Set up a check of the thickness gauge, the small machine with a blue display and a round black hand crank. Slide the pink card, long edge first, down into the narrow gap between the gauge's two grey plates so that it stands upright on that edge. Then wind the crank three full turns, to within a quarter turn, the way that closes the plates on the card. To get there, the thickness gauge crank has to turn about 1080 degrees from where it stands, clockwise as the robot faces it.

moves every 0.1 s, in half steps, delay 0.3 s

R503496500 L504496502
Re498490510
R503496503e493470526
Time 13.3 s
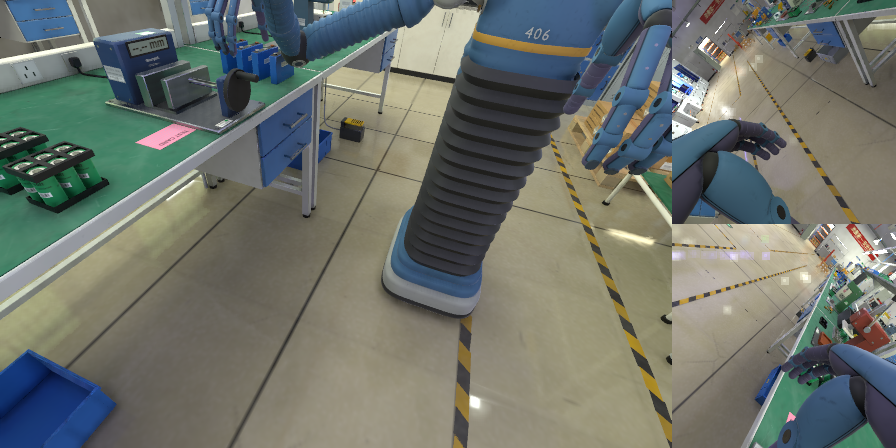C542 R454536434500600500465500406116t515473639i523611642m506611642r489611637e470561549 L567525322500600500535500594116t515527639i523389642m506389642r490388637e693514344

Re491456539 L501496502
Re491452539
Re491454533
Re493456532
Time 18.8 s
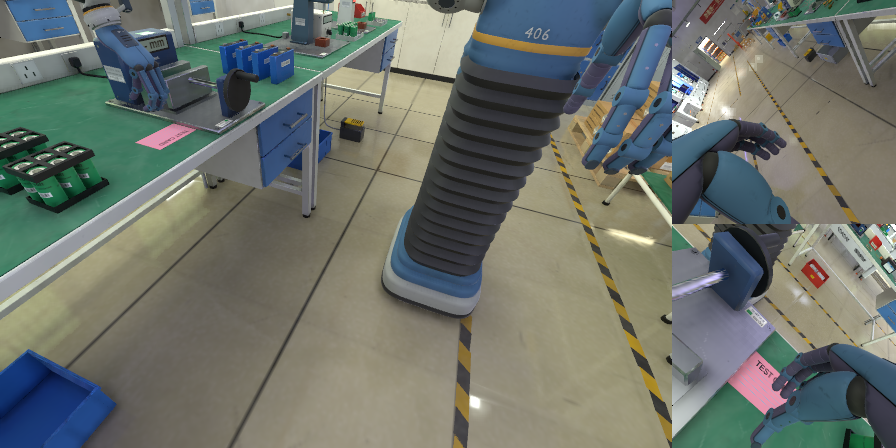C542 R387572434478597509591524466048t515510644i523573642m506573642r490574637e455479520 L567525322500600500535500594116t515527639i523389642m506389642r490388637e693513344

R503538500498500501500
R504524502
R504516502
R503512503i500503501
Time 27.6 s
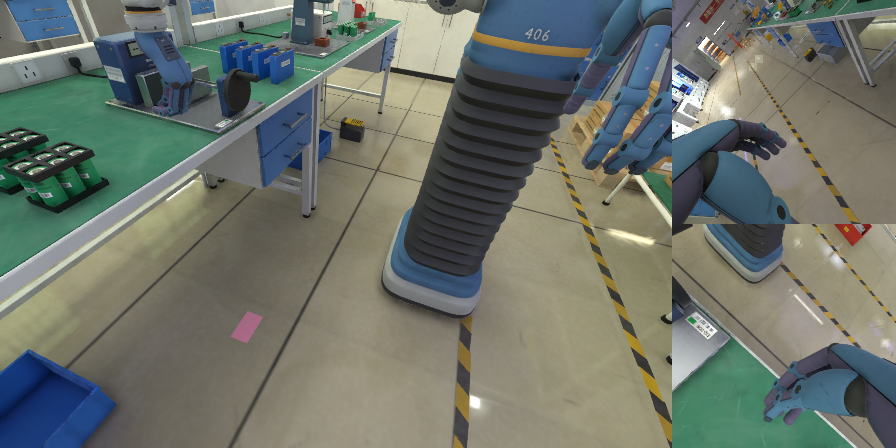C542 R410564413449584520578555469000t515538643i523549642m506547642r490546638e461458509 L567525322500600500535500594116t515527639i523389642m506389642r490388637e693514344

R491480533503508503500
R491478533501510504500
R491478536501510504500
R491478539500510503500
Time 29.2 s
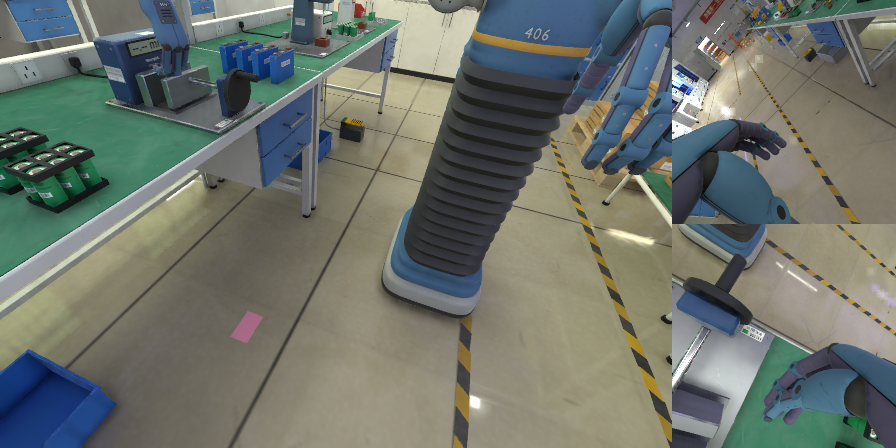C542 R402553443450579535559561447000t515538643i523549642m506547642r490546638e461461540 L567525323500600500535500594116t515527639i523389642m506389642r490388637e693514344

R510500528498512504500e497532528
R512502524500512503500e495538522
R515500518497512503500e495540522
R517504514497512503500e495544522
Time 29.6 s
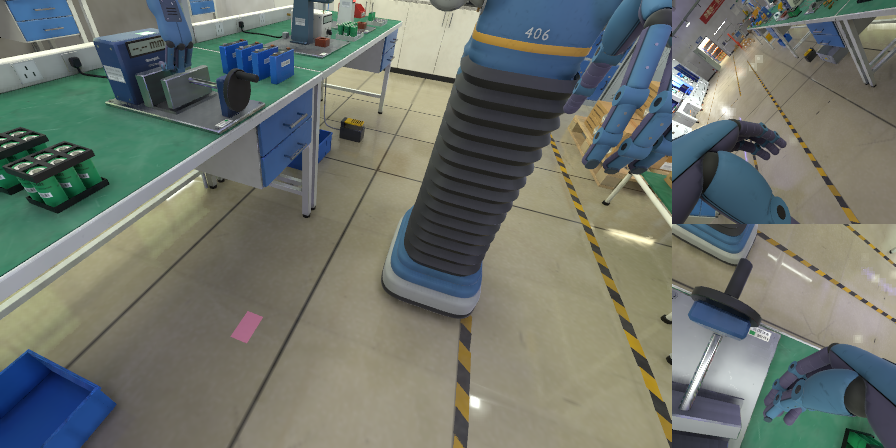C542 R403553450452579539553561441000t515538643i523549642m506547642r490546638e462466548 L567525323500600500535500594116t515527639i523389642m506389642r490388637e693514344

R519502510497512503500e494546518
R519502505497512503500e493552516
R521506501495512504500e492556512
R523504496495510504500e492558509
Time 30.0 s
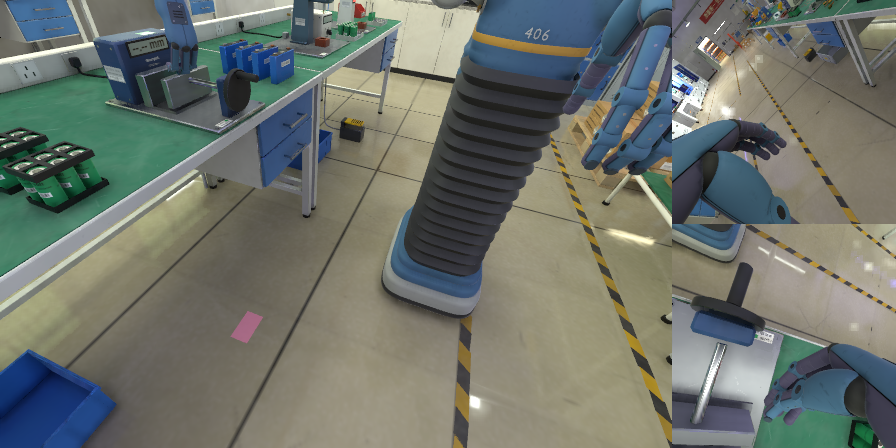C542 R406555453454579541546561436000t515538643i523549642m506547642r490546638e462472555 L567525322500600500535500594116t515527639i523389642m506389642r490388637e693514344

R525504492495510504500e491562505
R525502487495508504500e491560502
R527500483495508504500e492558499
R529500478494508505500e492558496
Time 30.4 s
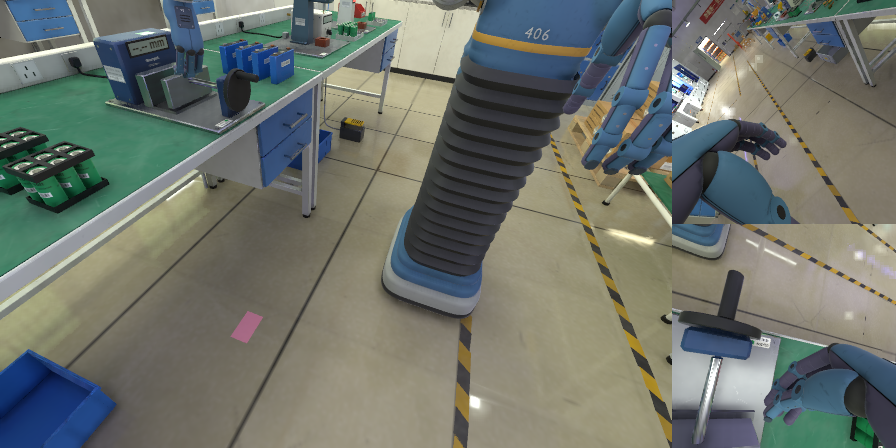C542 R410557453456579543540560430000t515538643i523549642m506547642r490546638e461480559 L567525323500600500535500594116t515527639i523389642m506389642r490388637e693514344

R531496474494508505500e490560488
R531494469494508505500e490556485
R532492466494508505500e490550482
R533492465492506506500e489548481
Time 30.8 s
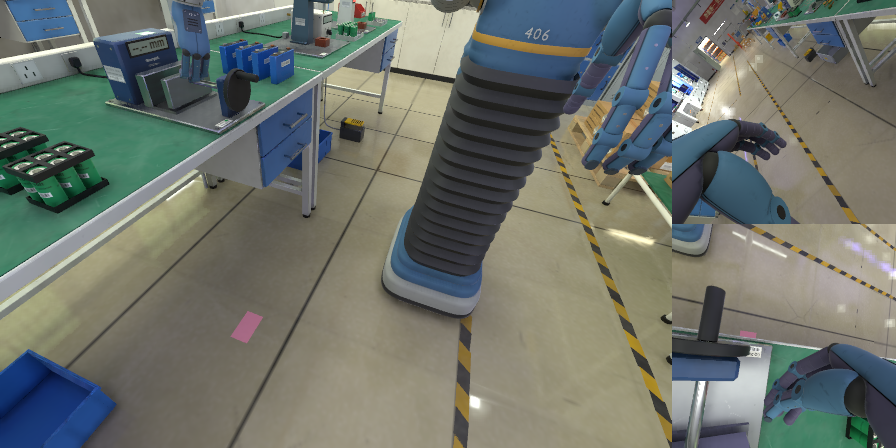C542 R415558449456579542533558426000t515538643i523549642m506547642r490546638e460489560 L567525322500600500535500594116t515527639i523389642m506389642r490388637e693514344

R533486462492506506500
R535482461492506506500
R534480459491506508500e490542469
R535478458491504508500e490534469
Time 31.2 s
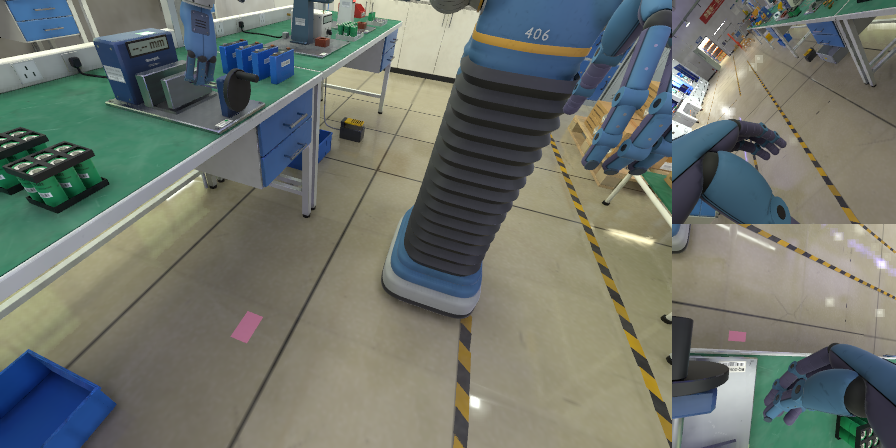C542 R421557441455580540527555421000t515538643i523549642m506547642r490546638e459498557 L567525322500600500535500594116t515527639i523389642m506389642r490388637e693514344

R537474456491504508500e490530466
R537474456491504508500e491526464
R535470455491504508500
R535466455489504509500
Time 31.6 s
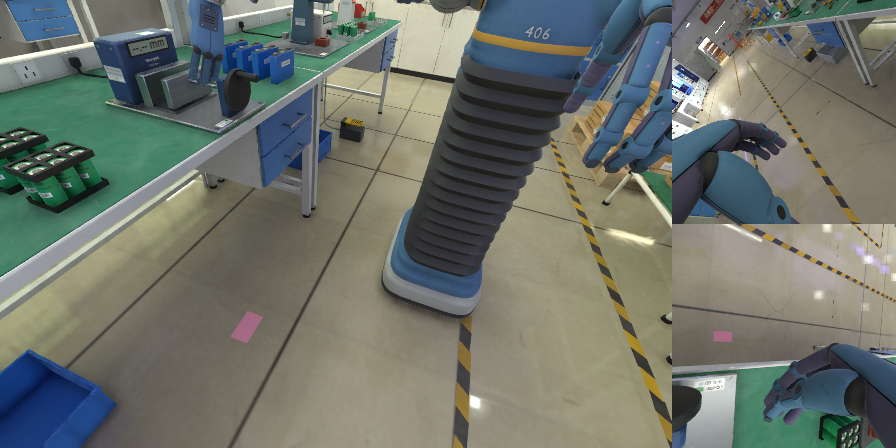C542 R428553432453580537521552417000t515538643i523549642m506547642r490546638e457505552 L567525323500600500535500594116t515527639i523389642m506389642r490388637e693513344

R538468458488504507500e493516464
R536464459488504507500e494510461
R535460461491504508500e493510464
R536464462491504508500e494510461
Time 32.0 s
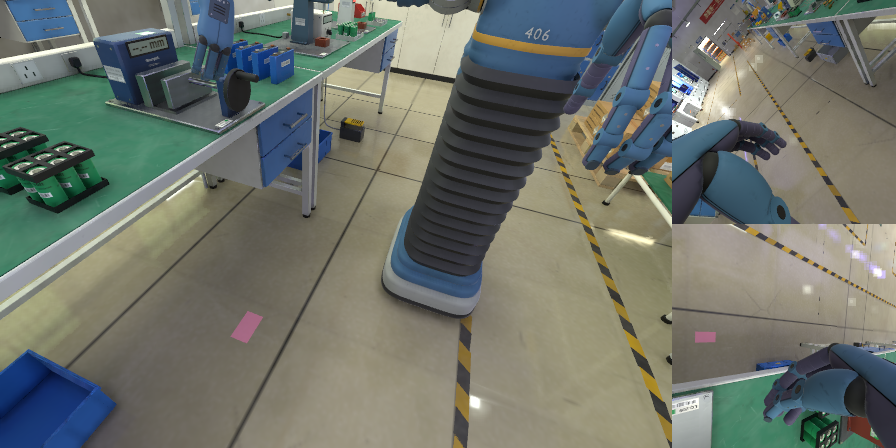C542 R435548422449579533516546413000t515538643i523549642m506547642r490546638e455510545 L567525322500600500535500594116t515527639i523389642m506389642r490388637e693514344

R535462463489504509500e495508463
R535462463489502509500e495506463
R534458466489502506500e496502464
R533460470489502506500e496502467
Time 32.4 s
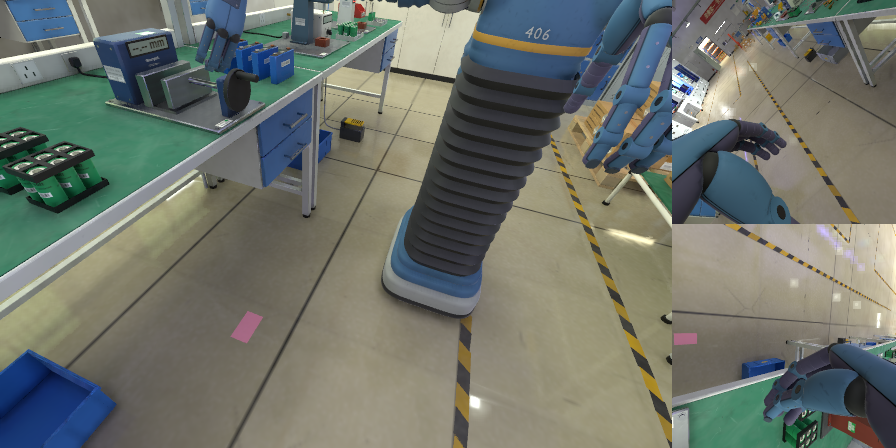C542 R442541413446579529510540409000t515538643i523549642m506547642r490546638e454511538 L567525322500600500535500594116t515527639i523389642m506389642r490388637e693513344

R531462472491502508500e496496467
R531464474491502508500e497498469
R531460474489502506500e498496470
R529464478489502506500e498496476
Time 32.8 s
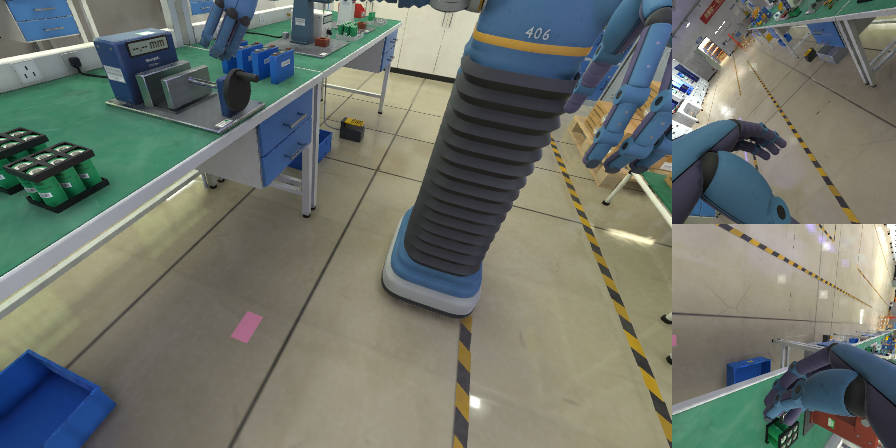C542 R448533405442578524507534406000t515538643i523549642m506547642r490546638e453511531 L567525323500600500535500594116t515527639i523389642m506389642r490388637e693513344

R526466481492502506500e498494470
R524468482492502506500e498496476
R524468482492502506500e498496478
R523472486494500505500e499496480
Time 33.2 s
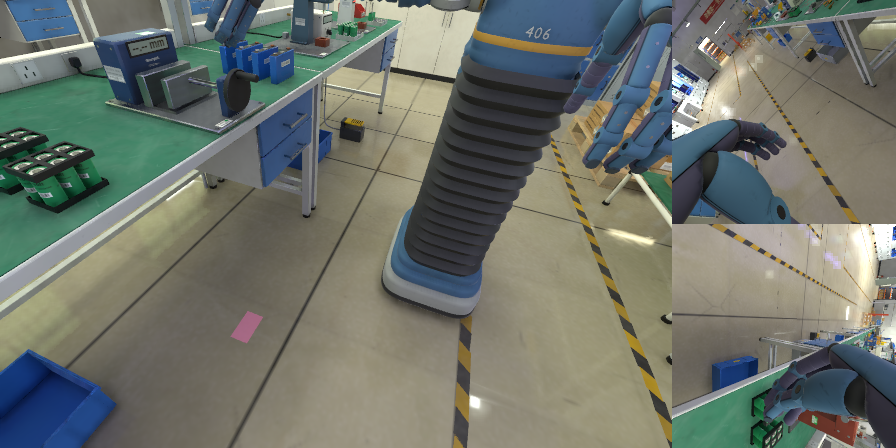C542 R453526400439577519504527404000t515538643i523549642m506547642r490546638e453510525 L567525323500600500535500594116t515527639i523389642m506389642r490388637e693513344

R519474489494500502500e500494482
R517474489494502502500
R515480493495502504500
R513484494495500504500
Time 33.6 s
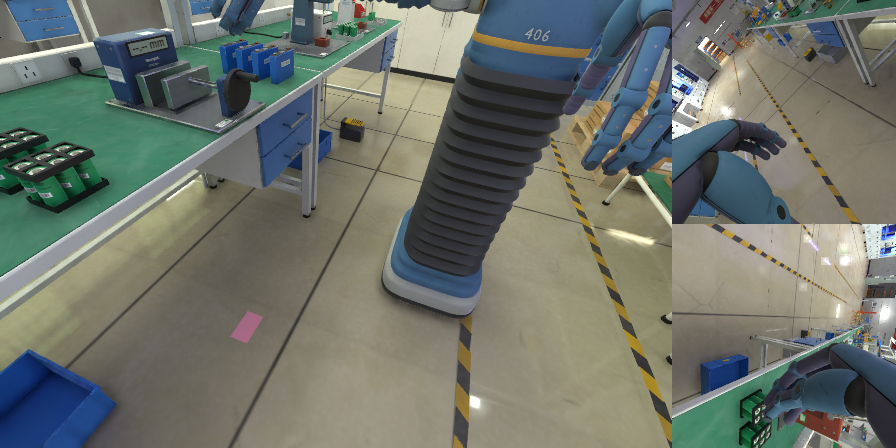C542 R458521396436575516502523403000t515538643i523549642m506547642r490546638e452509521 L567525322500600500535500594116t515527639i523389642m506389642r490388637e693514344

R511484494
R510488497498500501500
R507490499498500501500e501492494
R506492501e500494497
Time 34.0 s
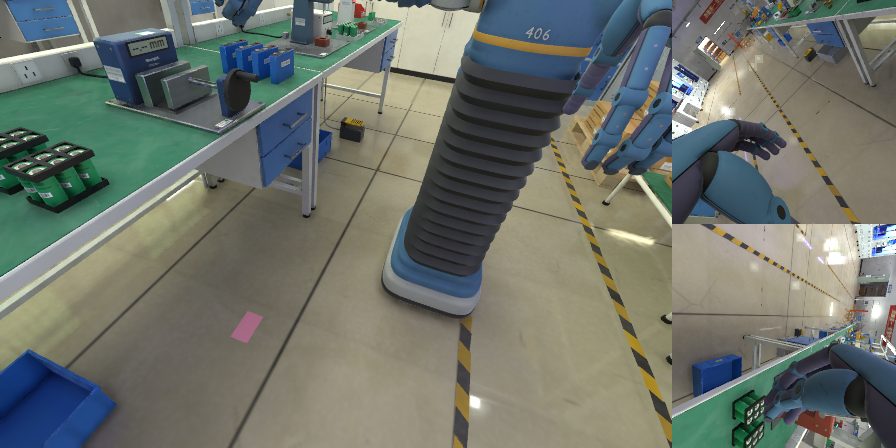C542 R460517394435575514501519402000t515538643i523549642m506547642r490546638e452508518 L567525322500600500535500594116t515527639i523389642m506389642r490388637e693514344

hold
hold
hold
hold
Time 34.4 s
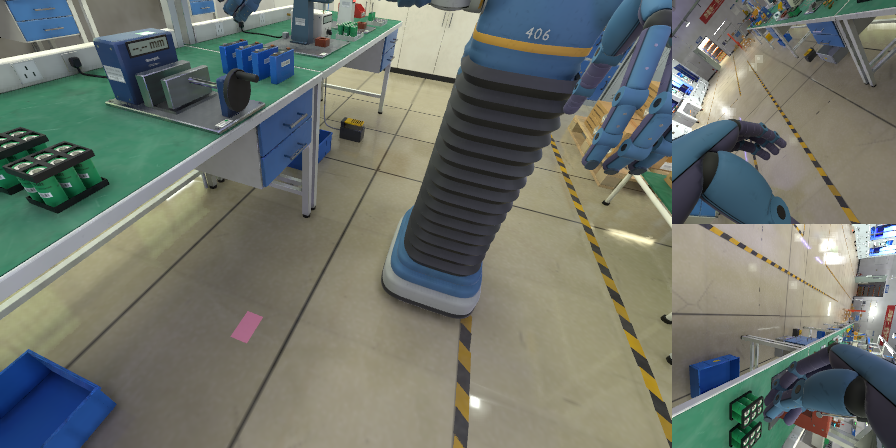C542 R461516393435574514501519402000t515538643i523549642m506547642r490546638e452507518 L567525322500600500535500594116t515527639i523389642m506389642r490388637e693514344

R503498500
R503498495499502498500
R502502490
R504504486497504500500e500522482
R504508483496504498500e502530475
R505512478496506495500e503530469
R505514475496506495500e503530472
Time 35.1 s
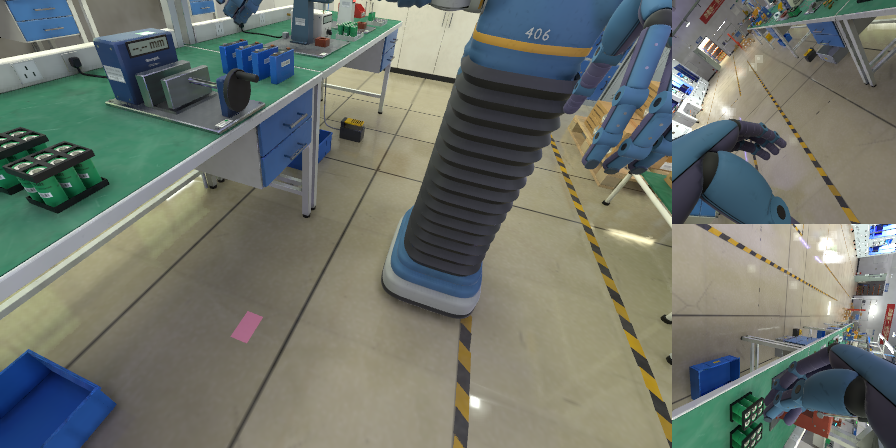C542 R461517392435575514500518402000t515538643i523549642m506547642r490546638e452507516 L567525323500600500535500594116t515527639i523389642m506389642r490388637e693514344

R504518473495508494500e504536468
R504524471494508492500e506544469
R503530472494510492500e509550464
R503534472494512492500e512556461
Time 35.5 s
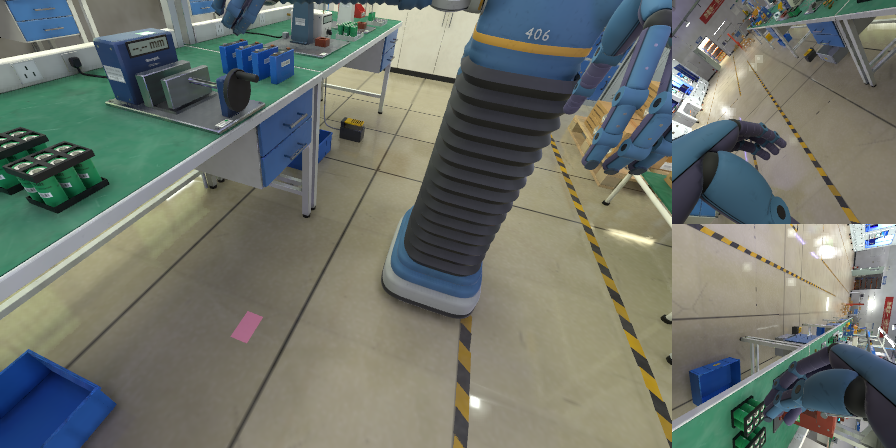C542 R461520388438577514497516401000t515538643i523549642m506547642r490546638e453513511 L566525322500600500535500594116t515527639i523389642m506389642r490388637e693514344

R501540473495512491500e513562466
R499544474495514488500e516564469
R499550477494514487500e520570471
R495554481495516488500e521574475
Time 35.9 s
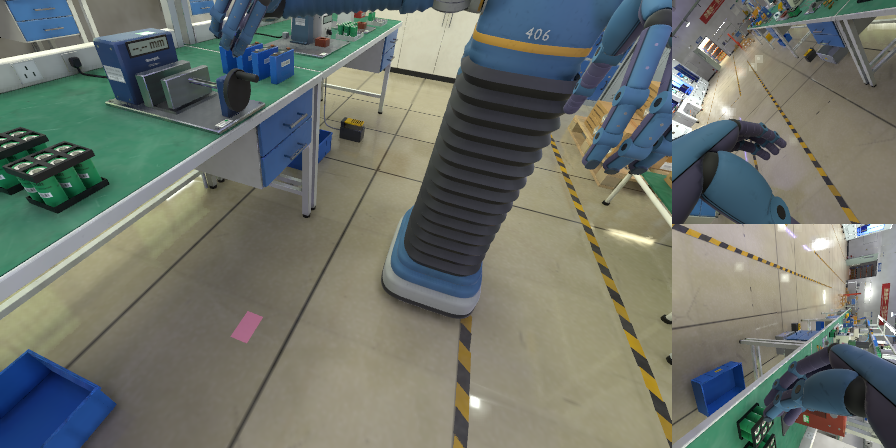C542 R462527381444582515490512401000t515538643i523549642m506547642r490546638e454522504 L567525322500600500535500594116t515527639i523389642m506389642r490388637e693514344

R494560487495518488500e523576478
R492564491497518487500e526576481
R492564494497518487500e528574487
R490566498497518487500e529572491
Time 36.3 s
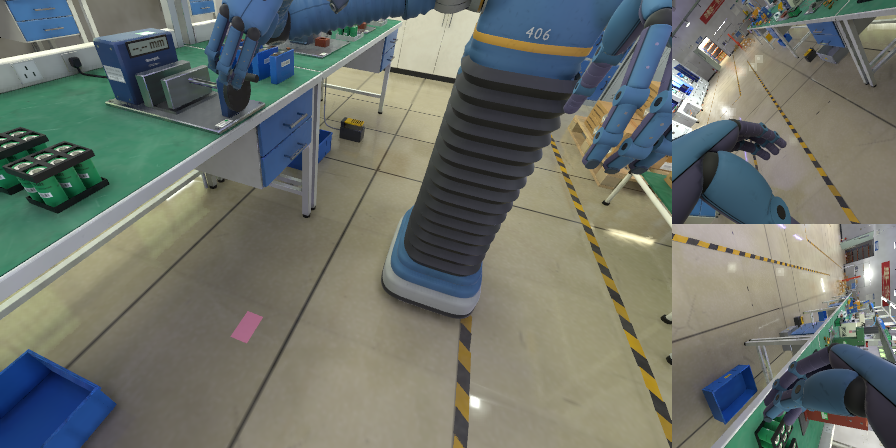C542 R461539376454587518481510402000t515538643i523549642m506547642r490546638e458536499 L567525322500600500535500594116t515527639i523389642m506389642r490388637e693514344

R490566503500518487500e529570494
R491568508500518487500e530566496
R489564509501518489500e530562498
R489558512499518490500e528554500
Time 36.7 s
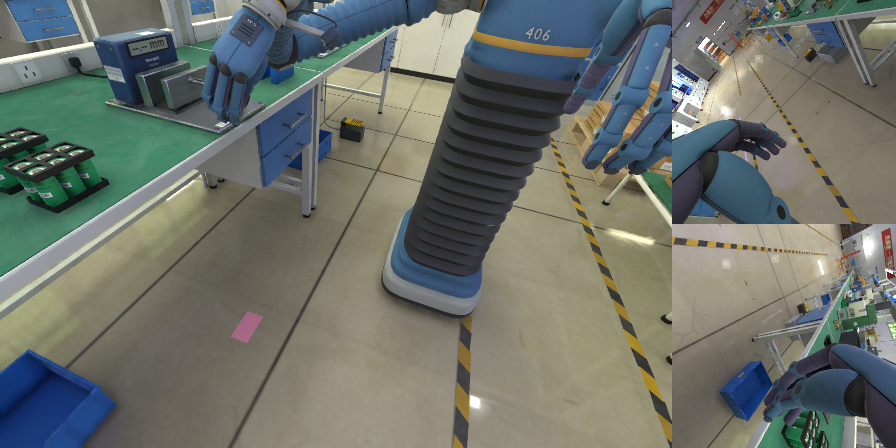C542 R459554375466592521469510406000t515538643i523549642m506547642r490546638e463551496 L567525322500600500535500594116t515527639i523389642m506389642r490388637e693513344

R493552514501516492500e527550504
R493546514502512493500e524542504
R495538512501510494500e520534502
R496530511502508496500e515528503
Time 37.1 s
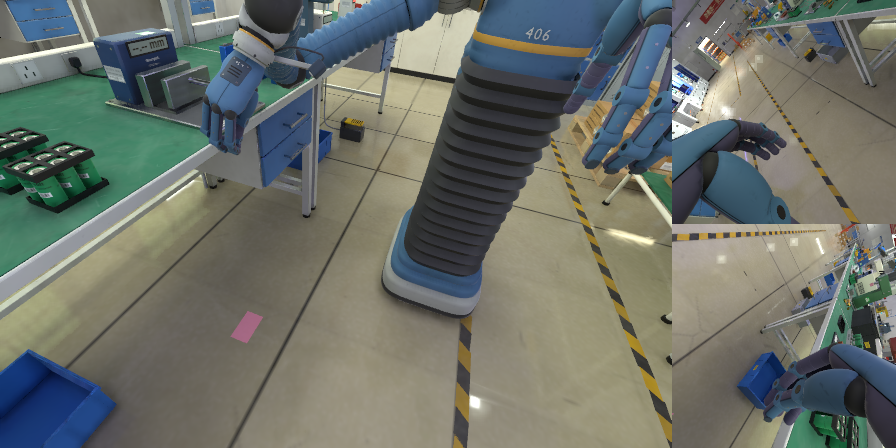C542 R457568377478594525458513410000t515538643i523549642m506547642r490546638e469564497 L567525322500600500535500594116t515527639i523389642m506389642r490388637e693514344

R498518510500506497500e511520501
R501508504
R501498502500502500500
hold
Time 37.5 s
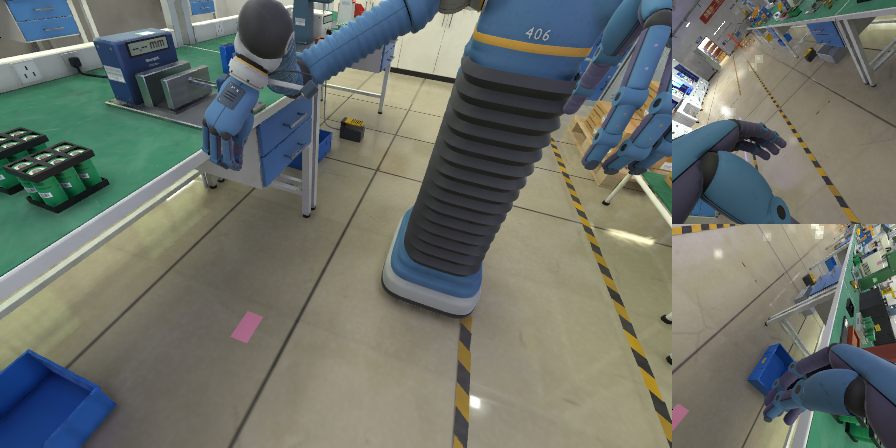C542 R456578379485595527451516414000t515538643i523549642m506547642r490546638e473571498 L567525322500600500535500594116t515527639i523389642m506389642r490388637e693514344

hold
hold
hold
hold
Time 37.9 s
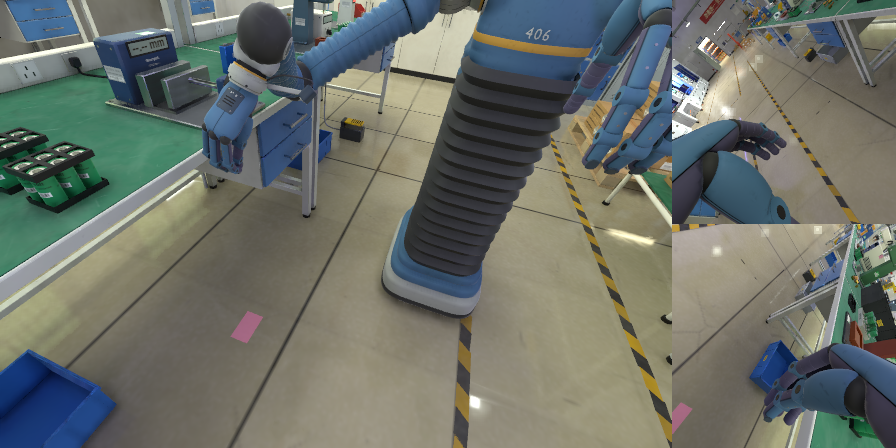C542 R456579380486595527450517415000t515538643i523549642m506547642r490546638e474572499 L567525322500600500535500594116t515527639i523389642m506389642r490388637e693514344

R503496500
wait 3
Re514516488
Re530538477
R503496500e544552469
Re549556465
Re549552462
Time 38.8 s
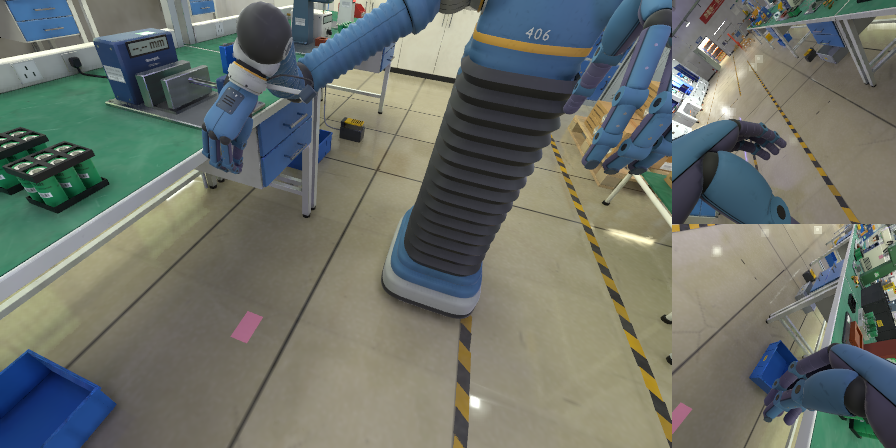C542 R456579380486595527450517415000t515538643i523549642m506547642r490546638e475573498 L567525323500600500535500594116t515527639i523389642m506389642r490388637e693514344

Re550550461
Re554546458
Re555544457
Re555540457
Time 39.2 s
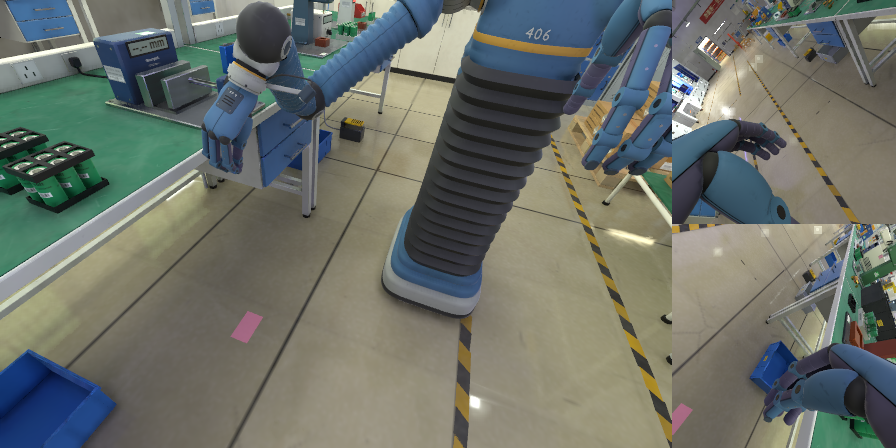C542 R456579380487595527450517415000t515538643i523549642m506547642r490546638e484584492 L567525322500600500535500594116t515527639i523389642m506389642r490388637e693514344

Re543528467
hold
hold
hold
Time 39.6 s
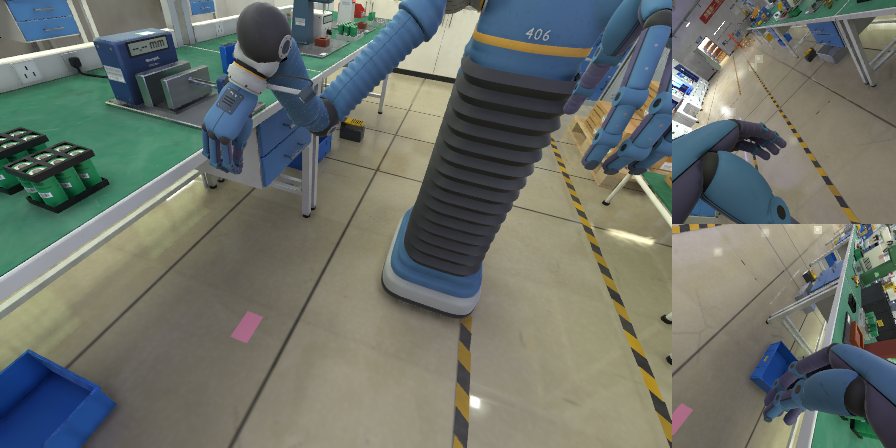C542 R456579380487595527450517415000t515538643i523549642m506547642r490546638e495594483 L567525322500600500535500594116t515527639i523389642m506389642r490388637e692514344

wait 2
R503496500 L503498500
R503502500e500508497 L503504500e493522501
R503512503e500516497 L503514500e487544500
R503524503e499528498 L503526500e484560500
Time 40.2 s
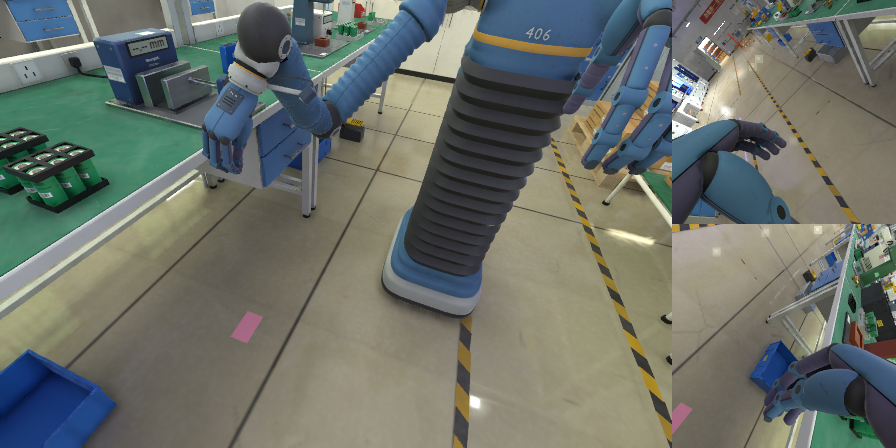C542 R456579380486595527450517415000t515538643i523549642m506547642r490546638e498595482 L567525323500600500535500594116t515527639i523389642m506389642r490388637e692513344

R501528502e497534497 L503528500e483564498
R503536500e496540495 L501536502e483572498
R503542500e496546498 L501544502500500500500e483578498
R501550502e497550500 L501552502e483582498
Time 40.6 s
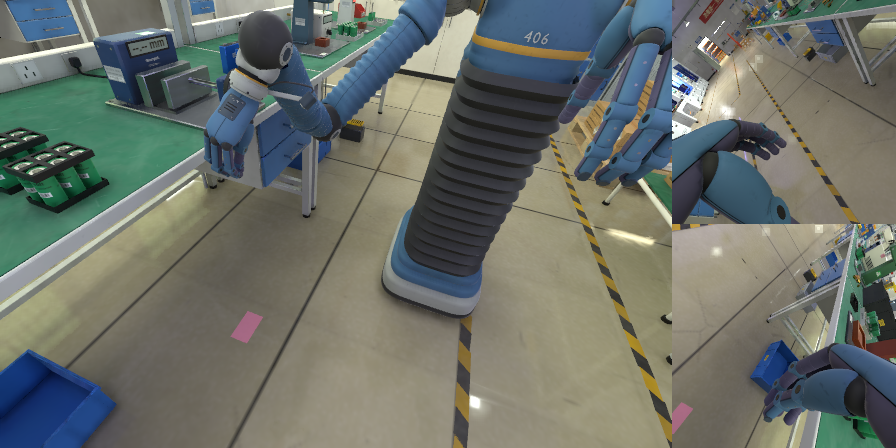C542 R456583380486595527450517415000t515538643i523549642m506547642r490546638e498598482 L567529322500600500535500594116t515527639i523389642m506389642r490388637e691521344

R501550502502500499500e497550500 L503550500e485580497
R503546503e497548497 L504546502e485574497
R504540502e497548497 L504540502500500500500e486566496
R503538500e497548497 L504540502e486564496
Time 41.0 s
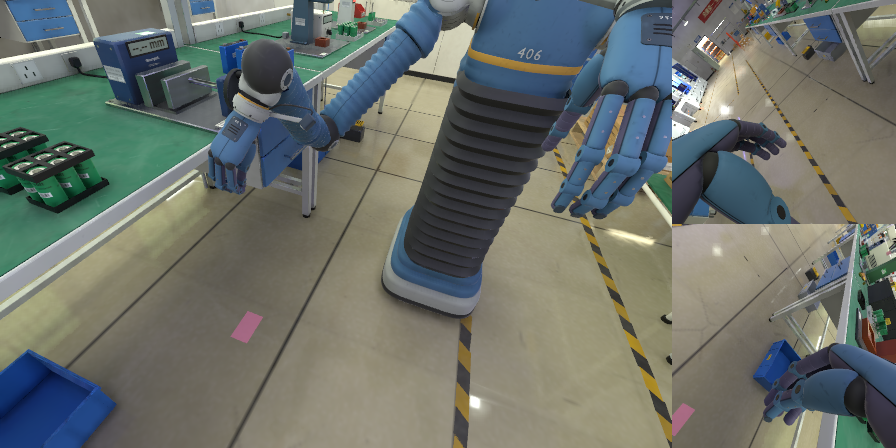C542 R456593380486595527450517415000t515538643i523549642m506547642r490546638e497608482 L566539322500600500535499594116t515527639i523389642m506389642r490388637e688536344

R501536502e496546495 L503538500e485562494
R501538502e496548495 L501540502e485564494
R503542500e496550495 L501542502e483566496
R503540500e496550495 L501540502e485566494
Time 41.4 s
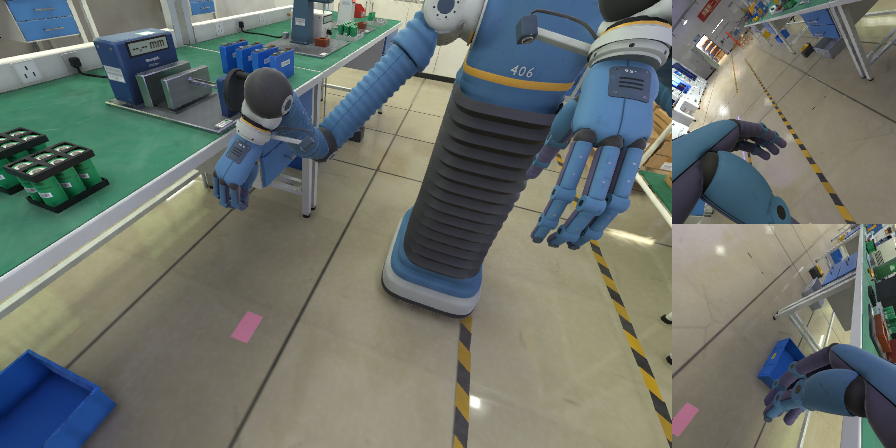C542 R456603380487595528450518415000t515538643i523549642m506547642r490546638e496618482 L567550322500600501535499594116t515527639i523389642m506389642r490388637e686551343

R501538502e496548495 L501540502e485566494
R501538502e496548495 L503540503502500499500e485564494
R504540502501500502500e496548495 L504540502e485564494
R503540500e496548495 L503540500e486566496
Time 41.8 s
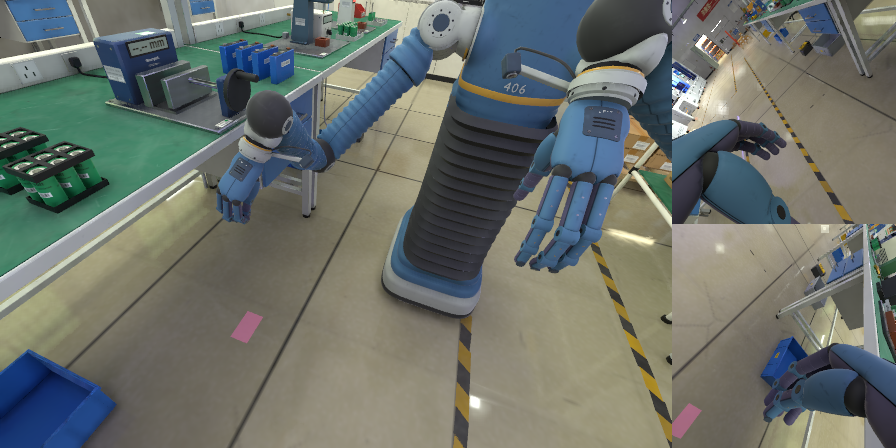C542 R456613380487595528450518415000t515538643i523549642m506547642r490546638e495628482 L566559322500600501535499594116t515527639i523389642m506389642r490388637e684564342

R501538502e496548495 L503540500e488564495
R501536502e495548494 L503538500e486562493
R501534502e492548494 L501534502e484562493
R501538502e492550494 L501538502e484566493
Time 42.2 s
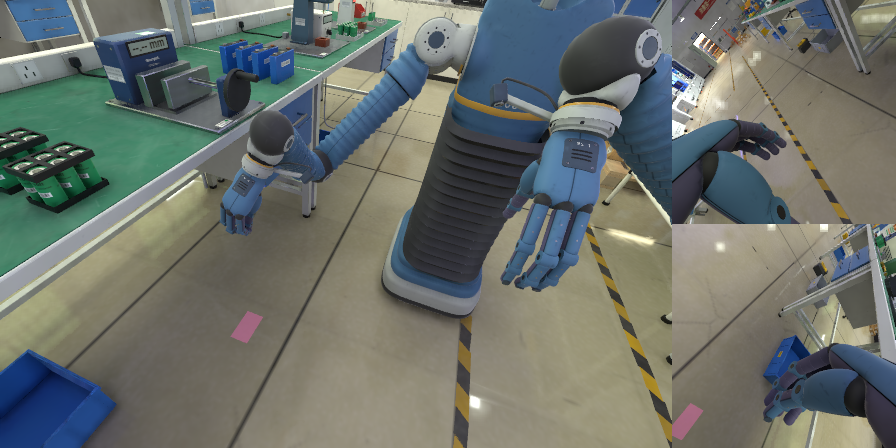C542 R456622380486595528450518415000t515538643i523549642m506547642r490546638e494639482 L567569322501600501535498594116t515527639i523389642m506389642r490388637e681578341

R501540502e495552494 L501540502e484568493
R503540500e495552494 L503540500e485568494
R503534500e494548492 L503538500e485566494
R501536502e492548494 L503538503e484566493
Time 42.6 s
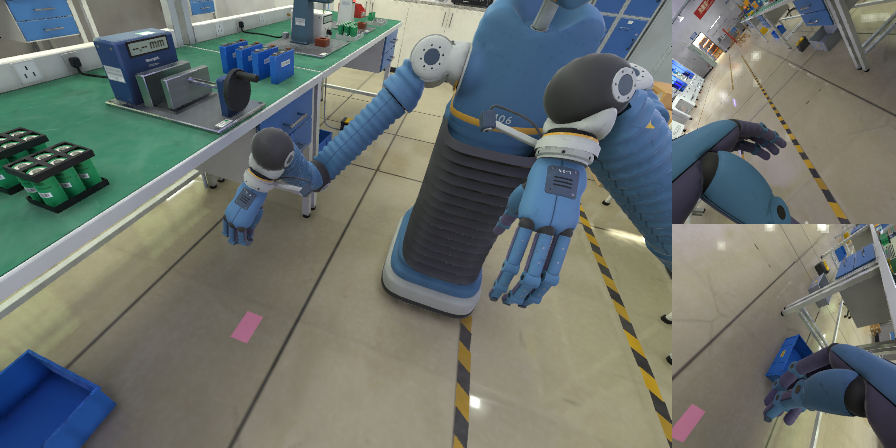C542 R456631380486595528450518415000t515538643i523549642m506547642r490546638e492649481 L566577322501600501535498594116t515527639i523389642m506389642r490388637e679590339

R501538502e492552494 L503538503e484564493
R501538502e492552491 L501536502e491554486
R503536500e492552491 L503536500e500540482
R503532500e491550492 L503534500e505532478
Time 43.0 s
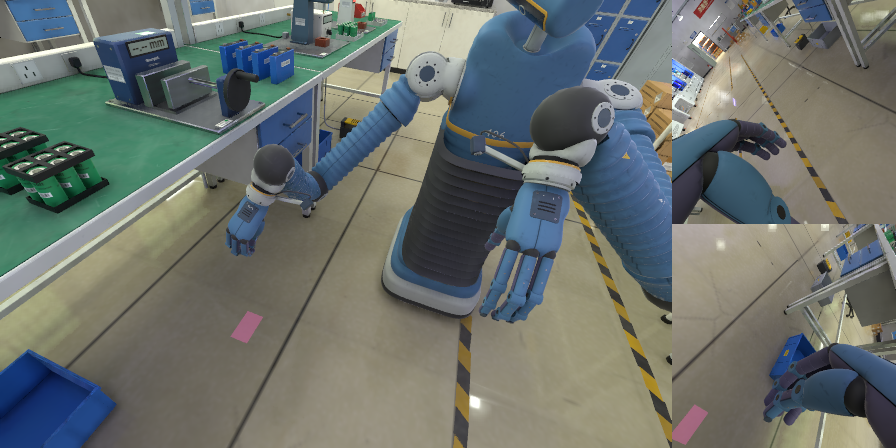C542 R456640380486595528450518415000t515538643i523549642m506547642r490546638e491659480 L567586322501600501535498594116t515527639i523389642m506389642r490388637e676604338

R501532502e491550492 L503534503e506532479
R500528500e490548491 L503528503498500501500e503530479
R502522499e487544487 L503522503e501526479
R502514499497500500500e485536489 L501514502e500522482
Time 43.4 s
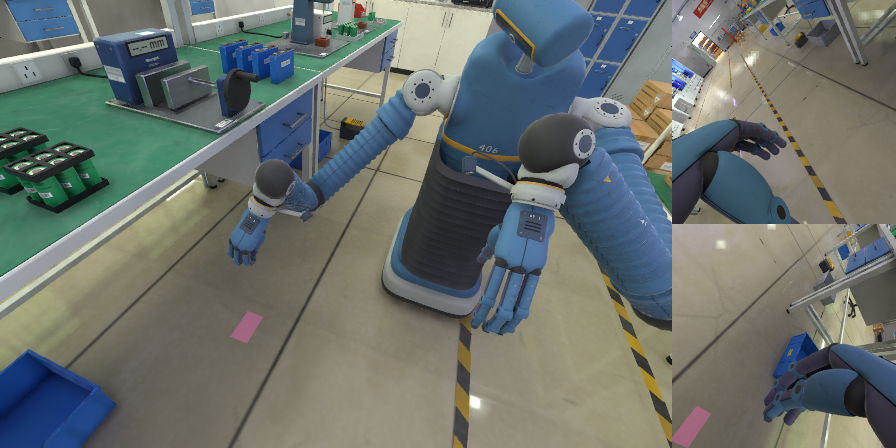C542 R456649380486595528450518415000t515538643i523549642m506547642r490546638e489670478 L567595322501600501535498594116t515527639i523389642m506389642r490388637e675612334

Re491524495 Le500512487
R501494502 L503494503498500501500
hold
L504500502
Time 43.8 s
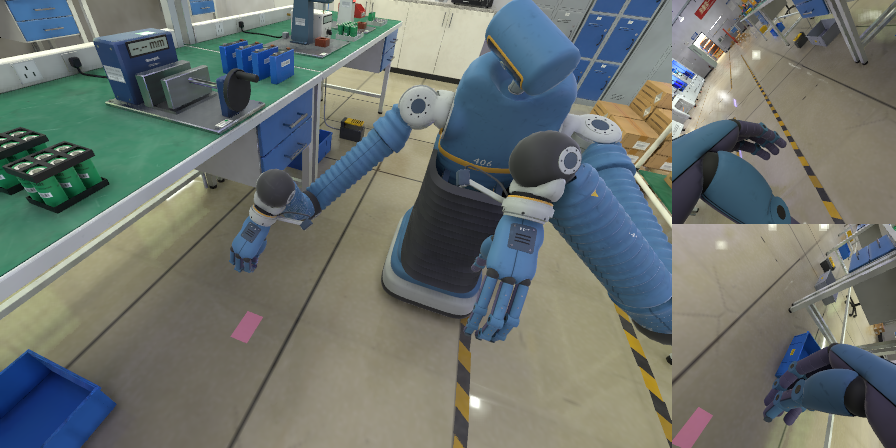C542 R456654380486595528450518415000t515538643i523549642m506547642r490546638e485679476 L567601322501600500535499594116t515527639i523389642m506389642r490388637e675617329

hold
hold
R501520504498506501500
R499544511497514503500t500495501i501506501m500507501r499509501
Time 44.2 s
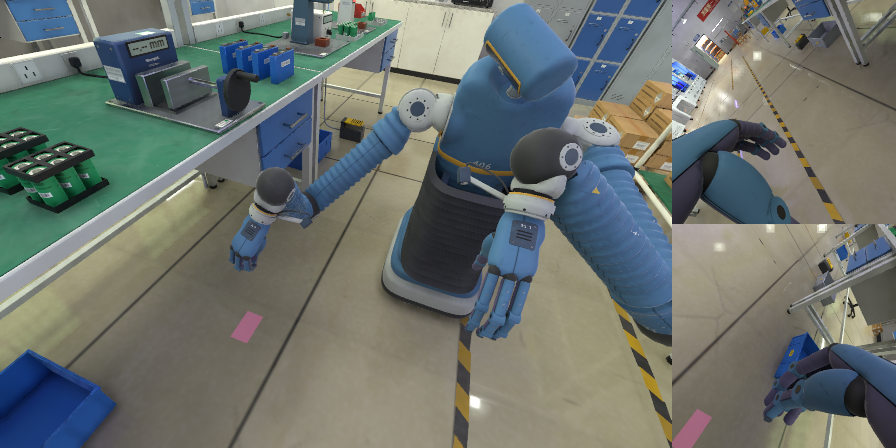C542 R456653380486595527450517415000t515538643i523549642m506547642r490546638e485679476 L567600323500600499535500594116t515527639i523389642m506389642r490388637e675616328

R498574517496520501500t500475501i503522502m500521502r499523502
R498592520494526502500t501468500i503531501m500535501r500536500
R498604523494530502500t500464497i500531499m500526499r501527499
R498604523493530504500t500478497i498519498m500515498
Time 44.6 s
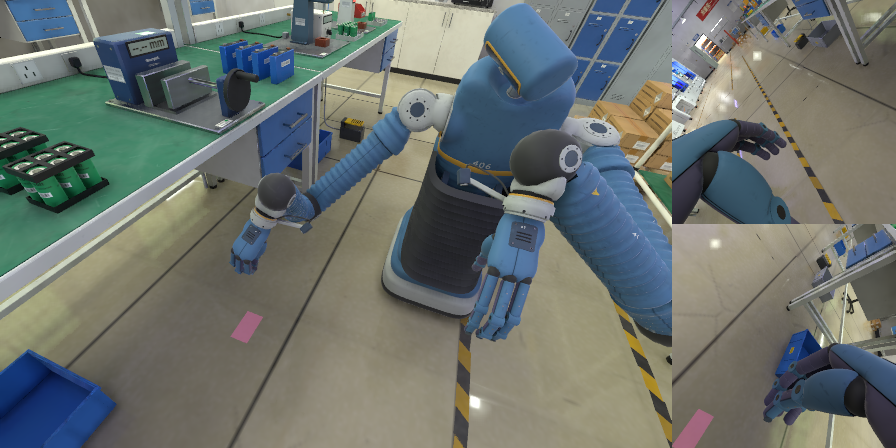C542 R456659381487595527446516417000t515538644i523550642m506548643r490547638e487682479 L567600323500600500535500594116t515527639i523389642m506389642r490388637e675617328

R498604523493530504500m500509498r500509499
R498604523493530504500
R498604523493530501500
R498604523494528502500
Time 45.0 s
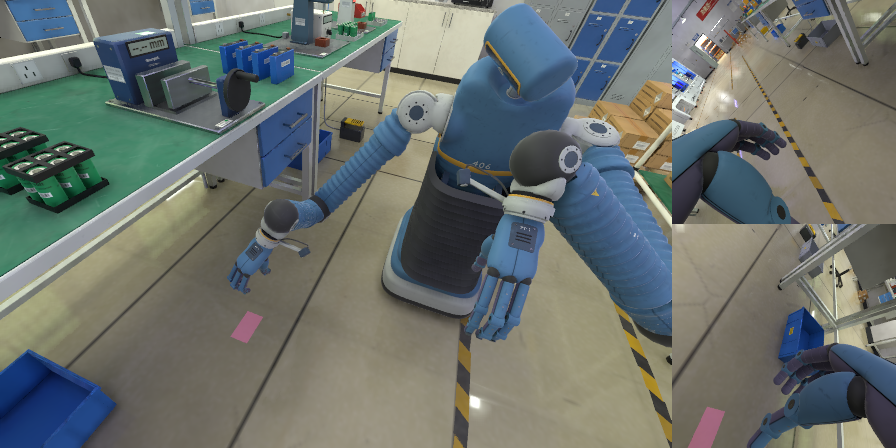C542 R455680385491597524430512429068t515500643i524585643m506581643r490581638e497692489 L567600322500600500535500594116t515527639i523389642m506389642r490388637e675617328

R496604524493530504500
R492604525493530504500
R489602527493530504500
R485602528493532504500
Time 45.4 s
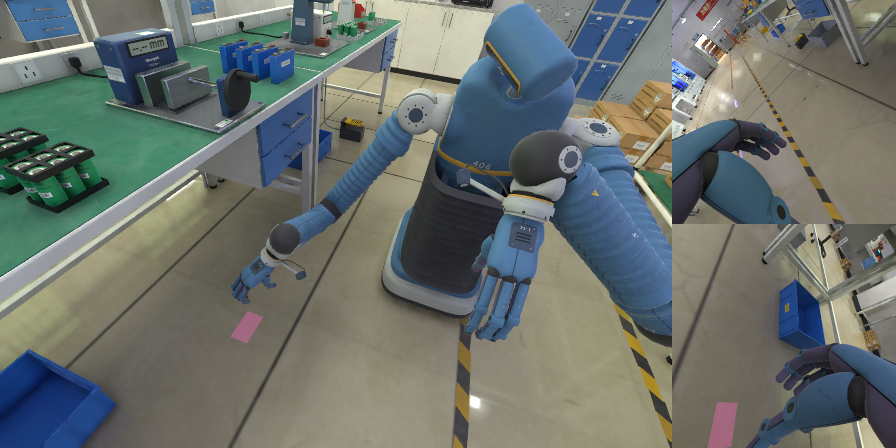C542 R454702389496598521416508446076t515497642i523587642m506587642r489587637e509701498 L567600323500600500535500594116t515527639i523389642m506389642r490388637e675617328

R482602531493532504500e550522516
R476598530493534504500e546518511
R471596534493534504500e542516504
R467594535491534502500e540516498
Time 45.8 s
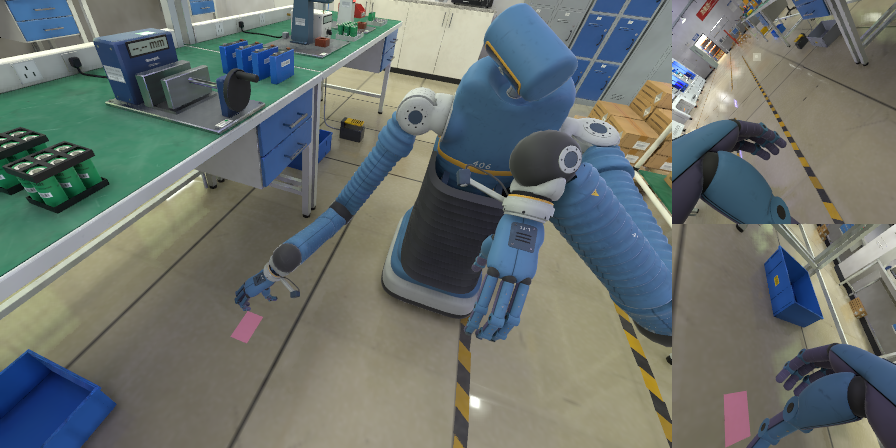C542 R452725395498599516406504466076t515497642i523587642m506587642r489588637e522707503 L567600323500600500535500594116t515527639i523389642m506389642r490388637e675617329

R462592539491534502500e535514495
R460590539493534504500e529512488
R457586539491534505500e523508484
R455586540491534505500e517506480
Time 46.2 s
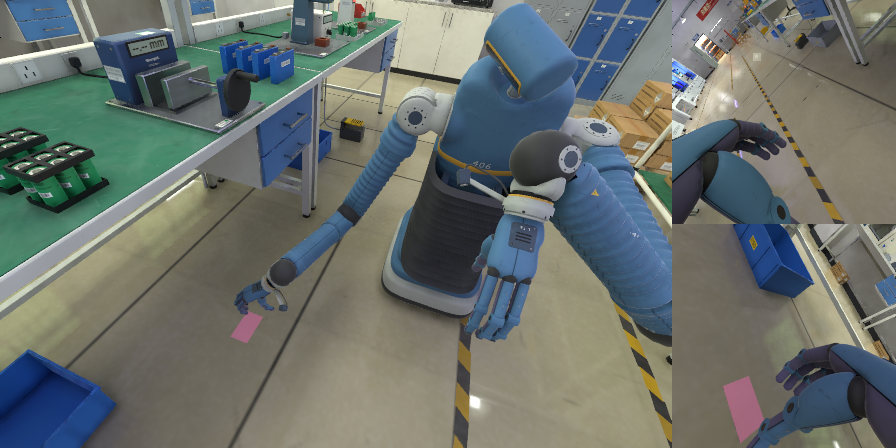C542 R446746401501599511400502490076t515497642i523587642m506587642r489588637e531711505 L567600323500600500535500594116t515527639i523389642m506389642r490388637e675617329

R457582539493534504500e511504475
R461576535493532504500e505502472
R469556526494524502500
R478534518497516503500
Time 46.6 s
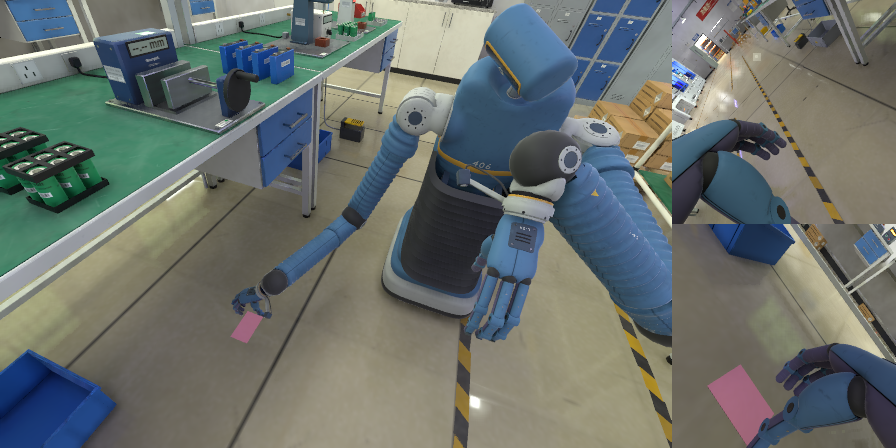C542 R437766409501600504401500515076t515497642i523587642m506587642r489588637e536713502 L567600323500600500535500594116t515527639i523389642m506389642r490388637e675617328

R489516509
hold
hold
hold
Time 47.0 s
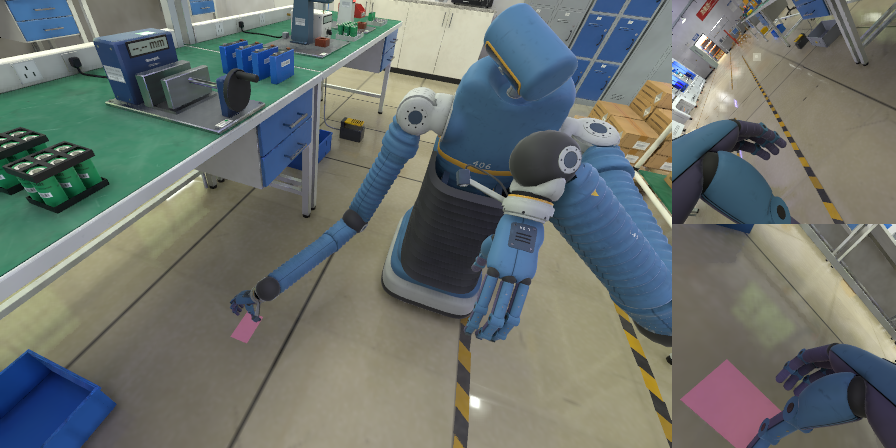C542 R430779415500600500406500533076t515497642i523587642m506587642r489588637e537713498 L567600322500600500535500594116t515527639i523389642m506389642r490388637e675617329

hold
hold
hold
R499496498
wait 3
